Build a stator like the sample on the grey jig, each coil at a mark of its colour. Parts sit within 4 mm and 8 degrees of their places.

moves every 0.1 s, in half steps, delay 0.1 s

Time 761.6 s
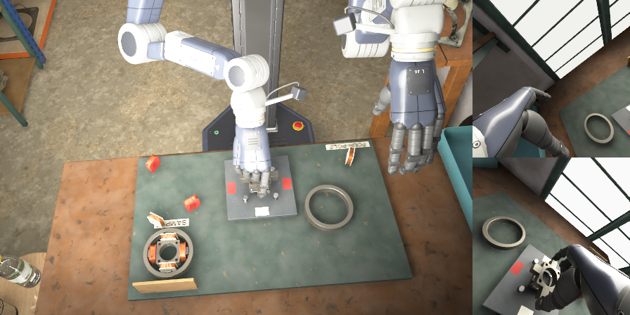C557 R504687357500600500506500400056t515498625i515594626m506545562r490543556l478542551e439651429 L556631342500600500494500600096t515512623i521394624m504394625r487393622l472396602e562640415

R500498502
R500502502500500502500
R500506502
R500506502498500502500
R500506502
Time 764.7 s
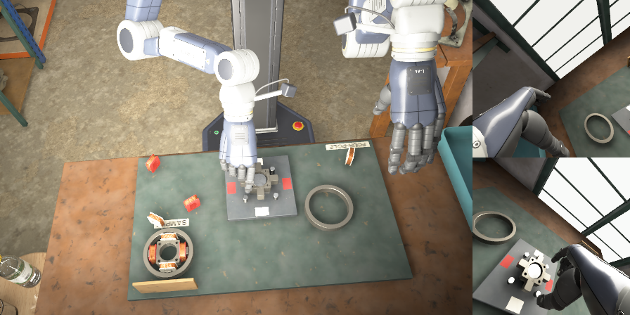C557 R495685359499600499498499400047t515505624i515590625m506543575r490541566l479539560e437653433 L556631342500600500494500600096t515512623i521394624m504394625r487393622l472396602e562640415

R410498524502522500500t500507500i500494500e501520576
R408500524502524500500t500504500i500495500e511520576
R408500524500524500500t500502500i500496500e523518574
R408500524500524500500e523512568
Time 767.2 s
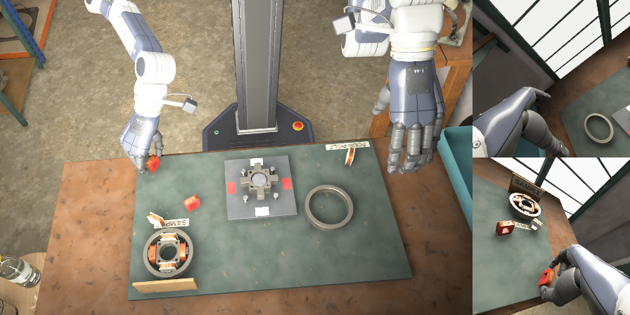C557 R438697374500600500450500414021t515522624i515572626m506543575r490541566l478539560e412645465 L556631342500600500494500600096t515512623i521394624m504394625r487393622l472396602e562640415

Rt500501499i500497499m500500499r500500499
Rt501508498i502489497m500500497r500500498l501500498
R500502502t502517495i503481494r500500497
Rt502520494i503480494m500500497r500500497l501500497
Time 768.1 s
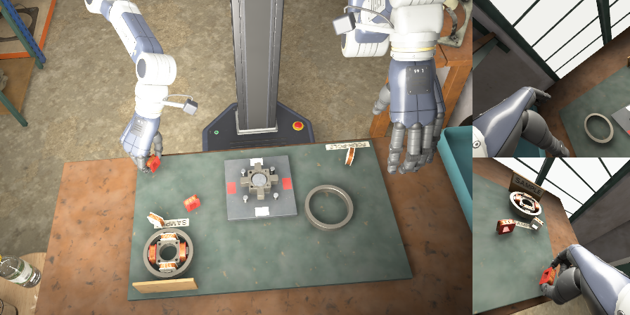C557 R439697374500600500450500414016t515525624i516568625m506543568r490540561l479539555e412646465 L556631342500600500494500600096t515512623i521394624m504394625r487393622l472396602e562640415

R552450485500482500500
R572448477500478500500m500500497r500501498l500501498
R586460473500474500500
R595476472498470500500e517504430
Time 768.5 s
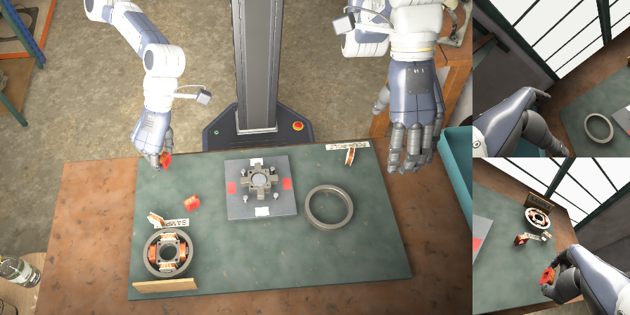C557 R450688370500600501461501408016t515525624i516568625m506543565r490541558l479539553e414647458 L556631342500600500494500600096t515512623i521394624m504394625r487393622l472396602e562640415

R597490470498468500500m500501499r500501499l500501499e517500428
R595498470500470500500e525498428
R595504470500470500500e527494430
R587514471498472500500r499501499l500501500e527494438
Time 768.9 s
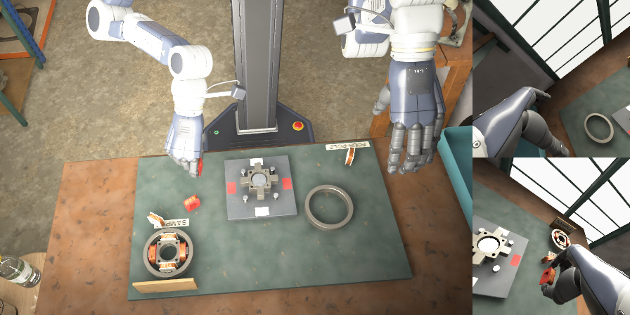C557 R471685363499600501483501401016t515525624i516568625m506544563r490542557l478541551e419647442 L556631342500600500494500600096t515512623i521394624m504394625r487393622l472396602e562640415

R574528477498476498500e525496452
R554528485498482498500
R534520491498488500500
R518512494
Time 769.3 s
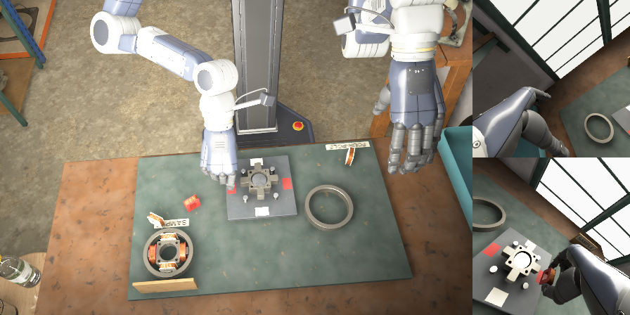C557 R488690357499600501502501400016t515525624i516568625m506544563r490543556l478542551e424646431 L556632342500600500494500600096t515512623i521394624m504394625r487393622l472396602e562641415

hold
R500500502
hold
hold
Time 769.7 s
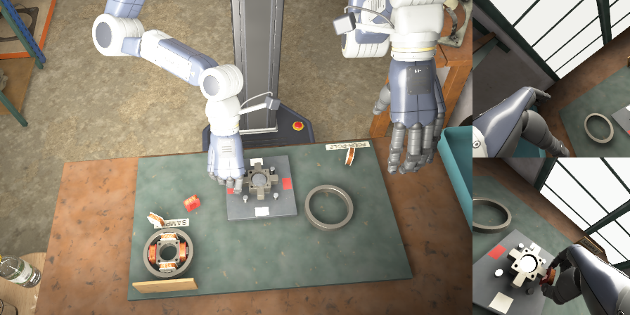C557 R490692356499600500504500400016t515525624i516568625m506544563r490543556l478542551e425646429 L556631342500600500494500600096t515512623i521394624m504394625r487393622l472396602e562641415

R504498502
R508498502500500498500
R510498502t503521494m500501500
R510498504
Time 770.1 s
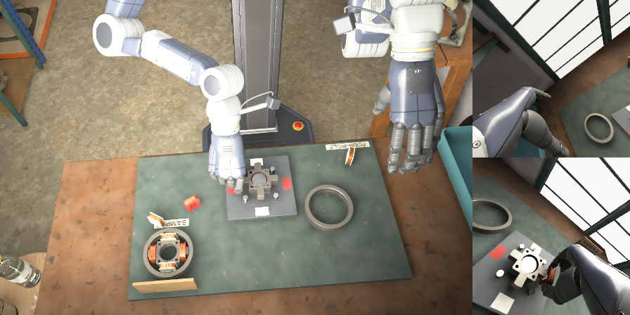C557 R491692356500600500504500400016t515525624i516568625m506544563r490543556l478542551e426646429 L556631342500600500494500600096t515512623i521394624m504394625r487393622l472396602e562641415

R510500504
R510498502
R510498502
R510500502
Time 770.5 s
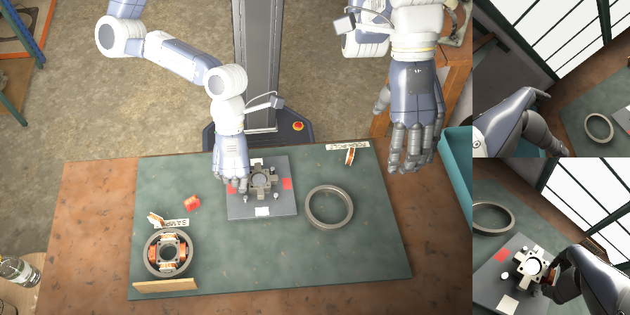C557 R493692356500600500504500400017t516525624i516568625m506545563r490543556l478542551e427647428 L556631342500600500494500600096t515512623i521394624m504394625r487393622l472396602e562641415

R512500502
R512498504
R508498504
hold
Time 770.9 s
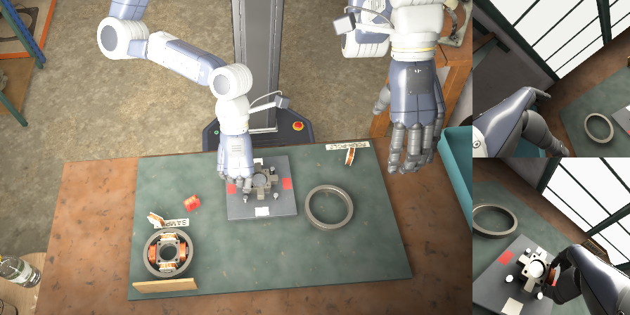C557 R495692356500600500504500400017t516525624i516568625m506545563r490543556l478542551e429647427 L556631342500600500494500600096t515512623i521394624m504394625r487393622l472396602e562641415

hold
Rt504519495i502482494
R504498502t502509498i501491498
Rt500499500i500501500
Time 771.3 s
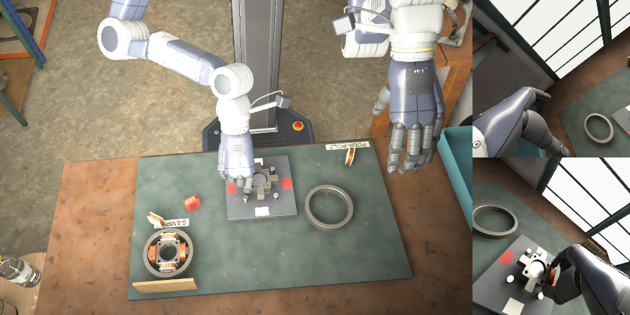C557 R496692356500600500504500400017t515525624i516568625m506545563r490543556l478542551e429647427 L556631342500600500494500600096t515512623i521394624m504394625r487393622l472396602e562641415

Rt500498500i500502500
Rt500497500i500503500
Rt500497500i500503500
Rt500499500i500502500m500499503r500499502l500499501
R500494502500498500500t501493500i500507500m500499505l500500503
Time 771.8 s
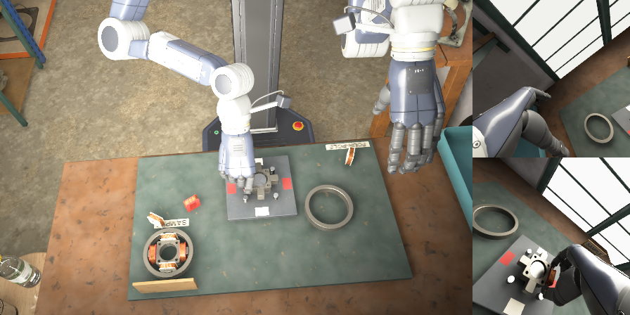C557 R496692356500600500504500400022t514521624i516572625m506545563r490543556l478542551e429647427 L556631342500600500494500600096t515512623i521394624m504394625r487393622l472396602e562641415

R496484500t501493500i500507500m500500506r500498506l500499504
R484470496500492500500i500506500m500500506r500499504l502497504e480484492
R470456489500482500500t500499500i499501500m500499505l501498505e462474493
R450458483500472500500t500501500i499499500m500499504r500500502e448470501
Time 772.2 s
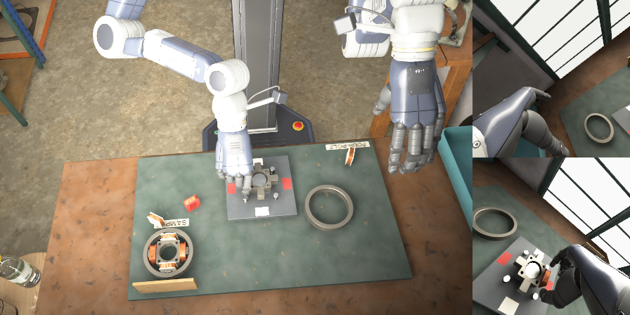C557 R494687356500600500509500400032t515515624i515579625m506544571r490541561l478539556e427645426 L556631342500600500494500600096t515512623i521394624m504394625r487393622l472396602e562641415

R432472477500462500500i500498500e434462509
R422486471500456500500r500500502l501500502e428452509
R417496469500452500500m500500501r500500502
R413500468500450500500r500500502
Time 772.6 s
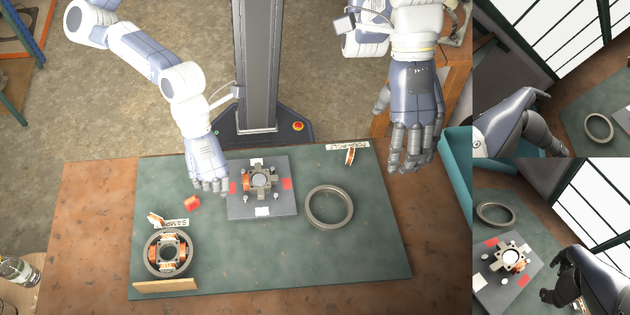C557 R479682350500600500538500408030t515516624i515578626m506543574r490541564l479539559e413637428 L556631342500600500494500600096t515512623i521394624m504394625r487393622l472396602e562641415

R413498466500450498500r500500502
R413498466500450498500
R415498467500450500500
R424504471500454500500
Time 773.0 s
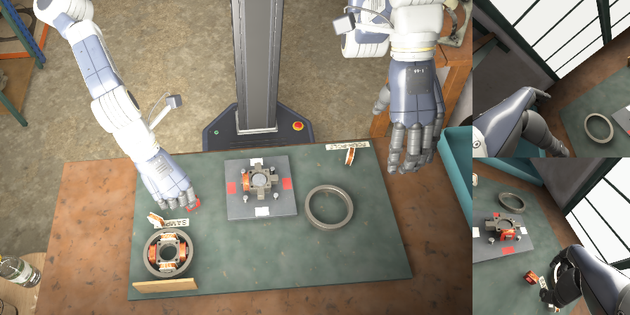C557 R458683342500600501570501429030t515516624i515577626m506543574r490541566l479539560e403625427 L556631342500600500494500600096t515512623i521394624m504394625r487393622l472396602e562641415

R438512475498460498500
R454518483498470498500
R470518491500480500500
R486510496500488502500
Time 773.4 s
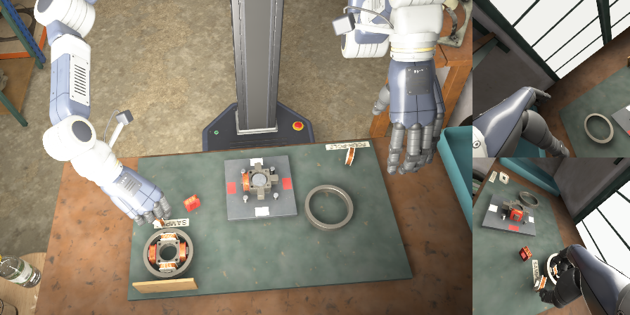C557 R445686337501600500586499450030t515516624i515577626m506543574r490541566l479539560e405624422 L556631342500600500494500600096t515512623i521394624m504394625r487393622l472396602e562641415

R496502500
hold
hold
hold
hold
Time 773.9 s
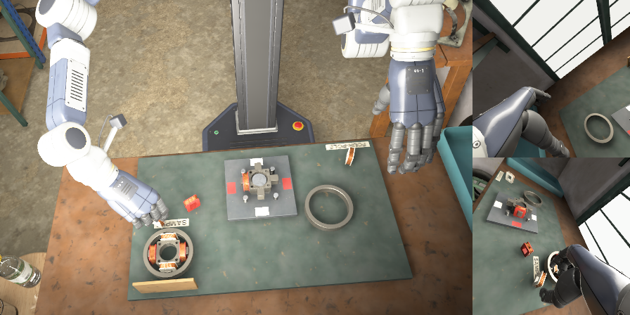C557 R444687336500600500588500453030t515516624i515577626m506543574r490541566l479539560e406624420 L556631342500600500494500600096t515512623i521394624m504394625r487393622l472396602e562641415

R502504502
R502510502
R502520504
R502530504
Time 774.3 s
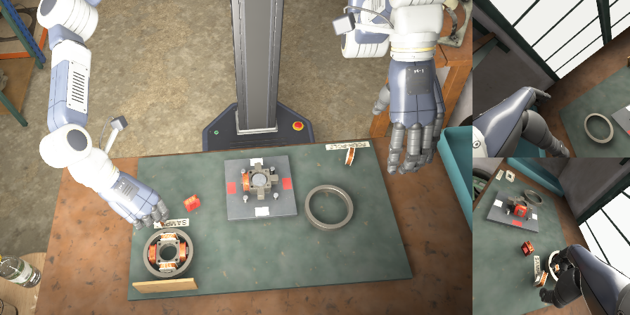C557 R444689336500600500588500453030t515516624i515577626m506543574r490541566l479539560e407624420 L556631342500600500494500600096t515512623i521394624m504394625r487393622l472396602e562641415

R502536502498498500500e514508492
R502534502t500504500i500496500
R500524504t500512500i500488500
R502512504500500500500i500488500
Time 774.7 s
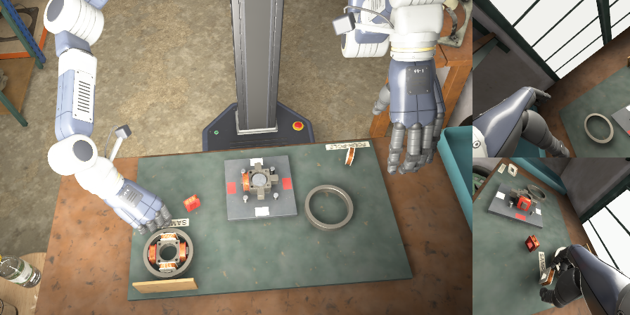C557 R444697336500600500589500454026t515518624i515575626m506543574r490541566l479539560e409627420 L556631342500600500494500600096t515512623i521394624m504394625r487393622l472396602e562640415

R502504502t500510500i500494500
Rt500502500i500495499
Rt501510497i502487496m500500498r500500498l500500498
Rt502518495i503480494m500500497r500500497
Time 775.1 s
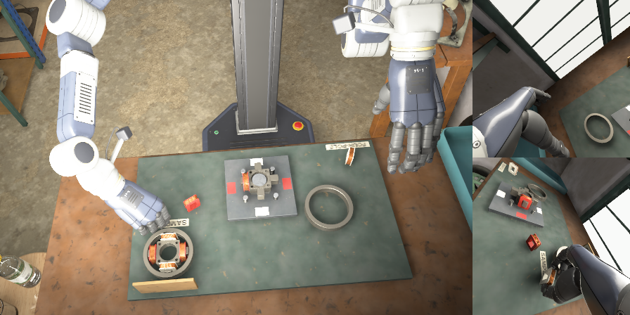C557 R444698336500600500589500454018t515524625i515569626m506543574r490541566l479539560e410627420 L556631342500600500494500600096t515512623i521394624m504394625r487393622l472396602e562640415

Rt502521494i503479493m500500497r500500497l501500497
Rt502522494i503479493m500500497r500500497
R500498504m500500497r500500497l501501497
R500490504m500500497r500500497
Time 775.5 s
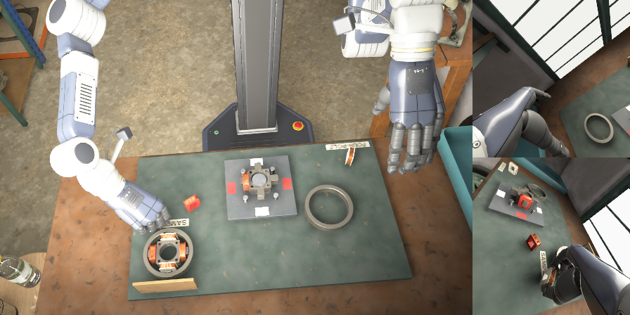C557 R444698336500600500589500454016t515524624i516567625m506544570r490541562l479539557e410627420 L556631342500600500494500600096t515512623i521394624m504394625r487393622l472396602e562641415

R502478502m500500497r500500497l500500498
R512456502500496500500m500500497r500501497l500500498
R524438504500494500500
R544434509500490500500m500500497r500501498l500501498e488474490
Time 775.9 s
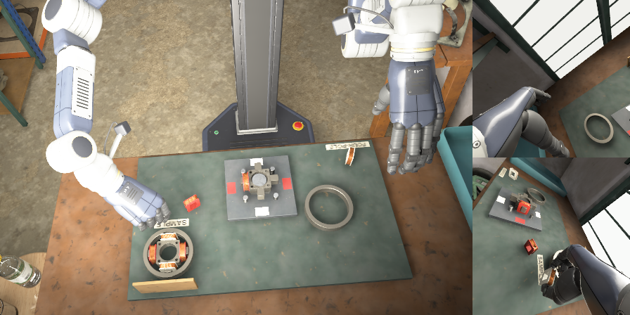C557 R446691337500600500590500455016t515524624i516567625m506544566r490541558l479540554e409626420 L556631342500600500494500600096t515512623i521394624m504394625r487393622l472396602e562641415

R566438511500484500500e496474480
R586456511500480500500e513482470
R598476512500476500500m500501499r500501499l500501499e527490464
R602488514500474500500e537496461
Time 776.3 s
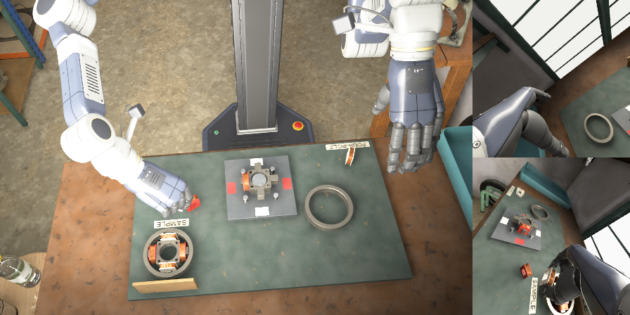C557 R461680338500600500595500467016t515524624i516567625m506544564r490542557l478541552e408621417 L556631342500600500494500600096t515512623i521394624m504394625r487393622l472396602e562641415

R604496514500476500500e545500459
R604498514500476498500e549498459
R602498516500474498500e555498457
R596502516500476500500e557498459
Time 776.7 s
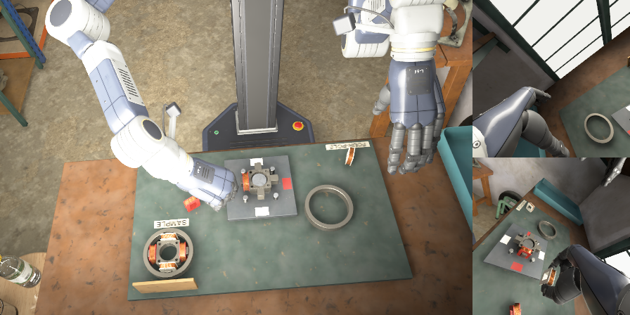C557 R484679341501600500599500486017t515524624i516567625m506545563r490542556l478541551e417620408 L556631342500600500494500600096t515512623i521394624m504394625r487393622l472396602e562640415

R590508514498478500500e559500465
R572522509498482500500e556506473
R552534509500488500500e550512483
R528544506500494498500e536516493
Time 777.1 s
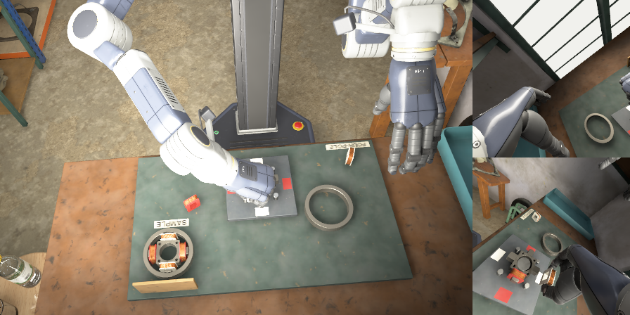C557 R502683343500600500600500502017t515524624i516567625m506545563r490542556l478541551e429620400 L556632342500600500494500600096t515512623i521394624m504394625r487393622l472396602e562641415

R512544504
R502532502
R500520502
R500508502
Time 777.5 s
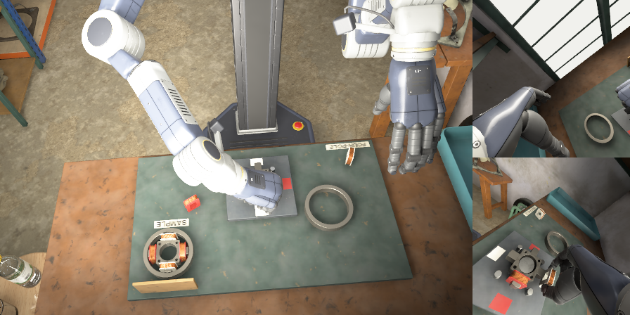C557 R505692343501600500600499504017t515524624i516567625m506545563r490542556l478541551e434624400 L556631342500600500494500600096t515512623i521394624m504394625r487393622l472396602e562641415

hold
hold
hold
R500498506
R500498510500500502500
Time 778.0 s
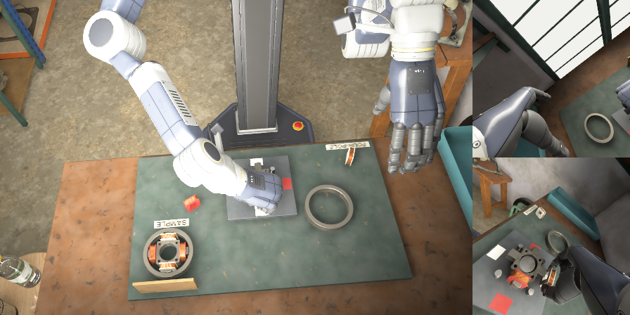C557 R505693343501600500600499504017t515524624i516567625m506545563r490542556l478541551e435625400 L556631342500600500494500600096t515512623i521394624m504394625r487393622l472396602e562641415

R500498512
R500496514
R498498514
R498498514
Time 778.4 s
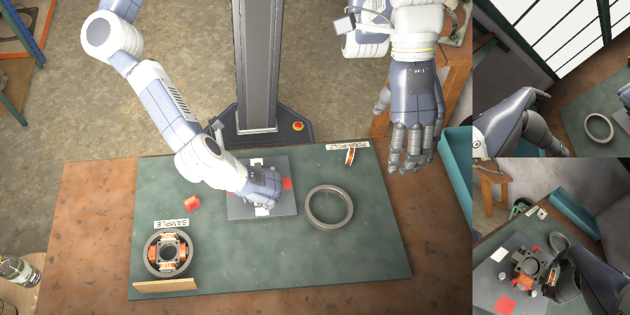C557 R505692345500600500600500504017t515524624i516567625m506545563r490542556l478541551e433625401 L556631342500600500494500600096t515512623i521394624m504394625r487393622l472396602e562641415

R500498514
R500498514
R500500512
R500498512
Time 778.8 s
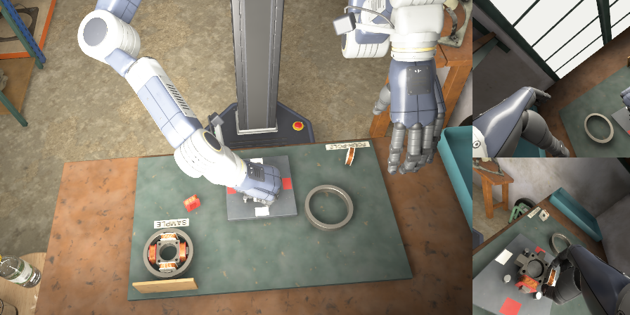C557 R504692348500600500600500504017t515524624i516567625m506545563r490542556l478541551e431626402 L556631342500600500494500600096t515512623i521394624m504394625r487393622l472396602e562641415

R500498510
Rt503522494i502479494r499501499
hold
R500498504
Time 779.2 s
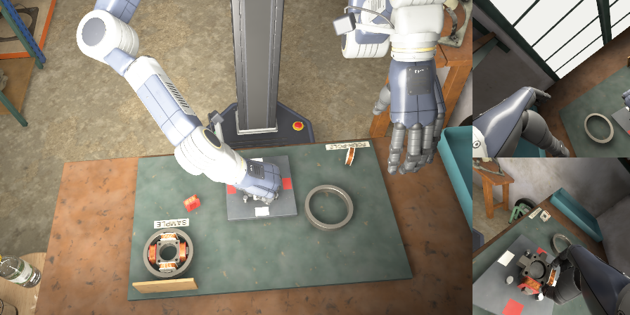C557 R504692349500600500600500504017t514524624i515567625m506545563r490543556l478542551e430626403 L556631342500600500494500600096t515512623i521394624m504394625r487393622l472396602e562641415

hold
Rt502511497i502489497
R500498506t501500500i500499500
Rt500498500i500501500
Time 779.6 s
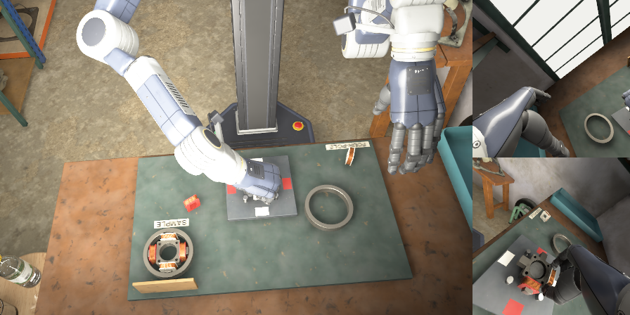C557 R504692349500600500600500504017t514524624i515568626m506545563r489543556l478542551e430626403 L556631342500600500494500600096t515512623i521394624m504394625r487393622l472396602e562641415

Rt500498500i500503500
Rt501497500i500504500
Rt501494500i500507500m500499503r500499502l500500502
Rt502494500i501507499m500500506r501496503l500500503
